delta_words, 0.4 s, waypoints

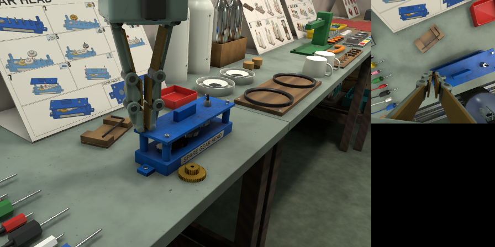R -63 239 535, 0 100 -1, 91 0 41, 7. Base. Camera 331, 2 42 91, 100 -4 0

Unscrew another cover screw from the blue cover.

R left 1 away 1 ccw 37 close 1 B500499500
